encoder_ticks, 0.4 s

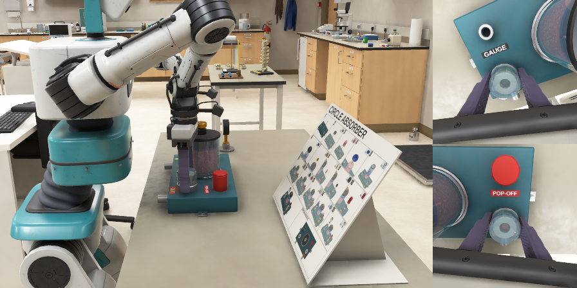R joints 121 17 -122 131 -79 55 116, 279 -68 65, 0 0 -100, -23 -97 0, 55. L joints 88 55 -93 137 85 -87 -116, 303 191 66, 0 0 -100, -31 -95 0, 55. Torso joints 323. Base. Camera 214 -1178 506, 12 95 -29, 99 -13 -1
3420,2238,658,3540,1144,2675,3365,55,3046,2678,988,3611,3020,1053,726,55,323,0,0,2048

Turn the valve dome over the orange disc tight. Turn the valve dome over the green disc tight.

3461,2214,623,3540,1171,2627,3895,66,3060,2677,973,3610,3023,1060,184,66,323,0,0,2048
